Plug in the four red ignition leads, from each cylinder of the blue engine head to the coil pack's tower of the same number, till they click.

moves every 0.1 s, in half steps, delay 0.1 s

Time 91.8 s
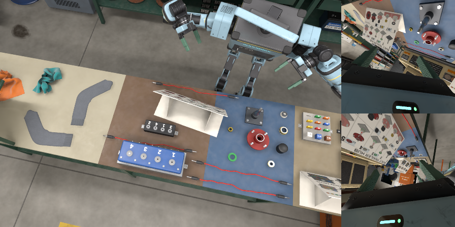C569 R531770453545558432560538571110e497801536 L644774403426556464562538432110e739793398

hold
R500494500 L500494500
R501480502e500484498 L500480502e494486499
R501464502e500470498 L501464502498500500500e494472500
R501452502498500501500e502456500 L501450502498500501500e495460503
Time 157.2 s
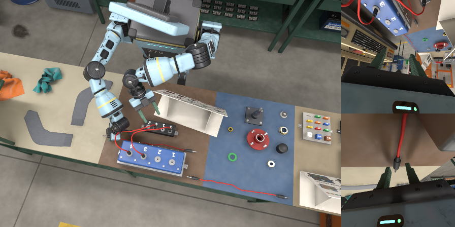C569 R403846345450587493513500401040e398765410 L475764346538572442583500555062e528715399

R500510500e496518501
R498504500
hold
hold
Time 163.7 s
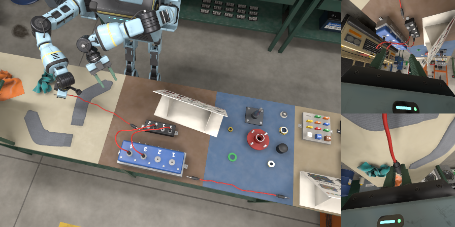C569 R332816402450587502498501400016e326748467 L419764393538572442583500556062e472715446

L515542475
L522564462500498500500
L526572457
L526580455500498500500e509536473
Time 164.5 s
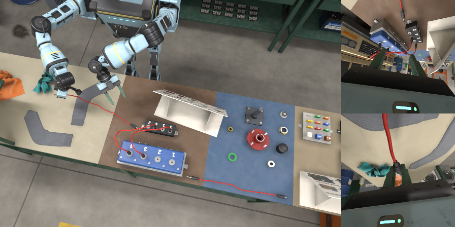C569 R332816402450587502498501400016e326748467 L428790378540572443582500557062e475728437

L525582459e509560471
L523584460e514568471
L522584462500498500500e506568477
L519584466e505574479
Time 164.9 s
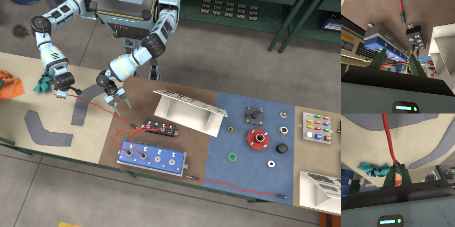C569 R332816402450587502498500400016e326748467 L433808369540572444581500558062e477741431

L518584470
L514580477
L509566482498500500500
L504554491
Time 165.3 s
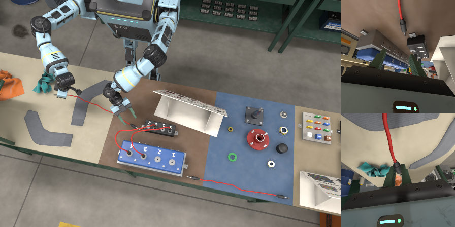C569 R332816402450587502498501400016e326748467 L437826362541572445581500559062e477755427

L503538497e503540497
L502518499
hold
L500500500
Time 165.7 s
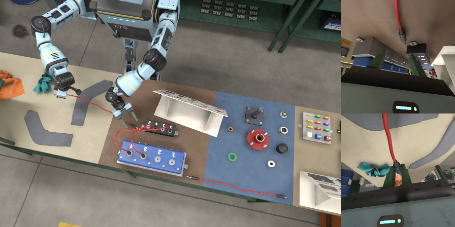C569 R332816402450587502498500400016e326747467 L438835361542572444581499559062e477763427

hold
hold
hold
L501518502500500502482
L505536505
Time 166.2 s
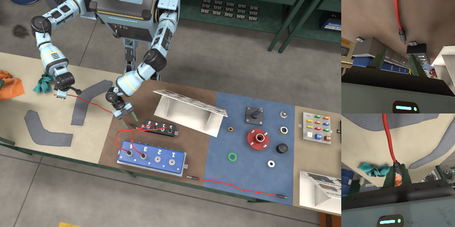C569 R332816402450587502498501400016e326748467 L438835361541572444581500559062e477763427

L505548505
L501548502
L500544502
L500532500
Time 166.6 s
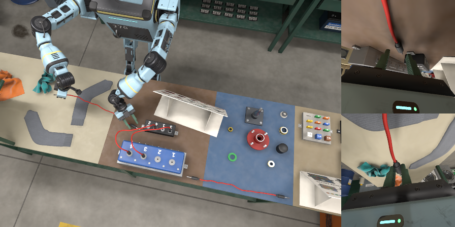C569 R332816402450587502498501400016e326748467 L439845362541572444581500559044e476769427

L500520500
L500512500
hold
hold
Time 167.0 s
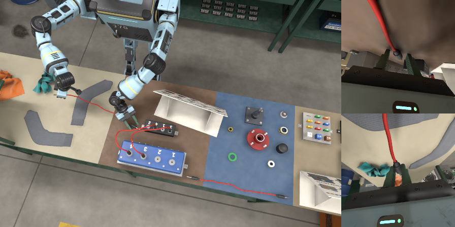C569 R332816402450587502498501400016e326748467 L439849362541572444581500559044e475773427

L500500500500500500460
L500500500500500500460
L498500500500500500460
L498500500500500500473
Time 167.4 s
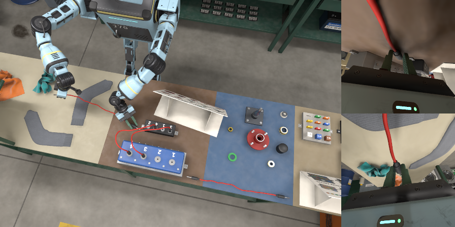C569 R332816402450587502498501400016e326748467 L439849362541572444581500559021e475773427

hold
hold
hold
hold
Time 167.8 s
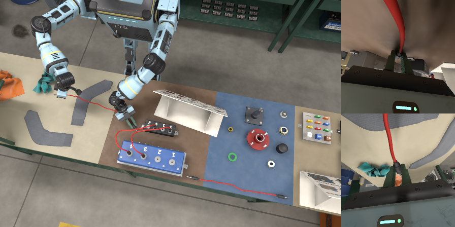C569 R332816402450587502498501400016e326748467 L439849362541572444580500559017e475773427

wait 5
L500498500501500502500
R502498500496504493500 L497478505502496509500
R505494503491508485500 L491454512504490516500
R506488508489510479500 L486438515507486522500e522452493
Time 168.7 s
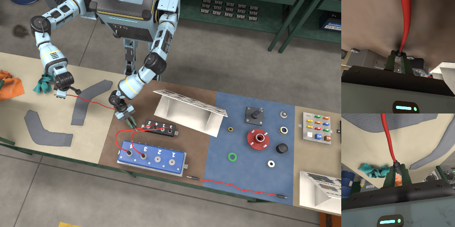C569 R332816402453588501495498400016e325748468 L438846363539574446579503561017e476771427

R508486510486512474500 L483434516510482527500
R510482511486514474500 L483436516511480530500
R512480511487516472500 L484442514511480530500
R512478511485514471500 L485446511509480529500
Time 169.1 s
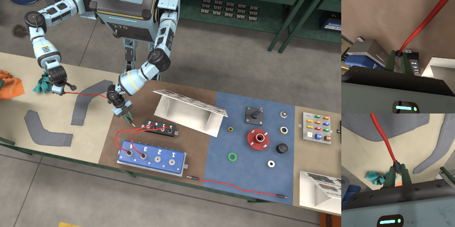C569 R334813405470595495485490402016e318747474 L435832366529585456568514572017e482762426

R512478511484514473500 L483448510509480531500
R512476511486514474500 L482448512510482532500
R510474511487514472500 L485448511511482530500
R510476511485514471500e468500543 L485452511509480529500e525480500
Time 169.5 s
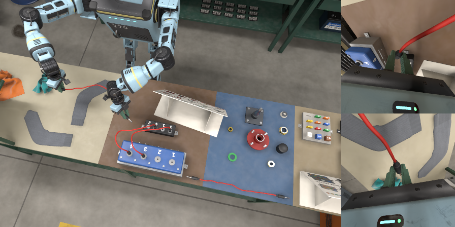C569 R337807407490598486472484405016e310747482 L431820369514593465553523582017e489757425

R511476513484514473500 L483454510509480531500e527480501
R511472513486514474500 L483450508509482531500
R511472513487514472500 L483452508511482530500
R510474511487514472500 L483454508511480530500
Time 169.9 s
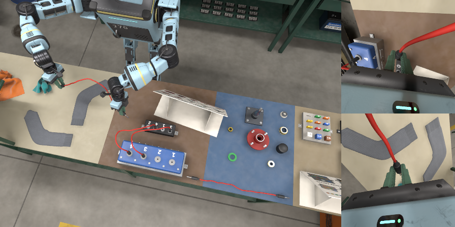C569 R339801410508597475458481411016e303748492 L428809371497596472534527590017e495753425

R510474511487514472500 L484454506510480532500
R509470513484514473500 L484454506509482531500
R511470513484514473500 L486454507509482529500
R509470513484514473500 L483452508509480529500
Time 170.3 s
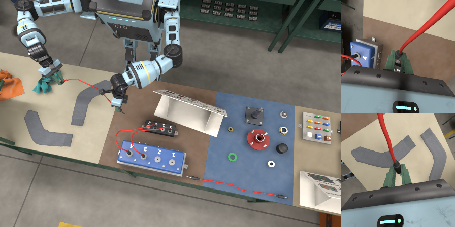C569 R341795412524590463444481419016e297751502 L424799372478595478514526596017e501752426

R509470513487514472500 L484454506510480532500e528490505
R509468513487514472500 L484454506510482532500e528492505
R508468510484514473500 L486452505509482531500e526500503
R509468513484512473500 L484456504509482529500
